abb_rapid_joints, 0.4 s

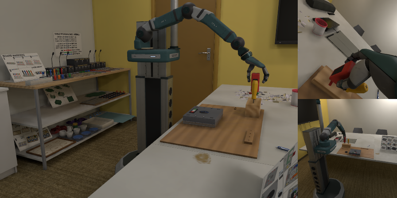R joints -86 62 68 13 -3, 102 726 193, 3 0 -100, 4 100 0, 60, tips 15 9 124, 24 84 126, 7 84 126. Torso joints 737. Base. Camera 1638 762 416, -88 -41 -22, -42 91 -1
MoveAbsJ [-85.6,61.7,67.9,13.2,-2.7], vmax, fine, tool0;
g_MoveTo 60.0;
Set_thumb [14.7,8.9,124.4];
Set_index [24.3,83.8,125.7];
Set_middle [6.9,84.0,125.8];
Set_torso [737.1];
Set_base [0.0,0.0,0.0];

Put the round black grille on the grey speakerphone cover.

MoveAbsJ [-85.7,61.1,68.4,13.4,-2.7], vmax, fine, tool0;
g_MoveTo 58.8;
Set_thumb [14.7,9.7,124.4];
Set_index [23.8,83.0,125.7];
Set_middle [6.8,83.7,125.0];
Set_base [-0.1,0.0,0.0];
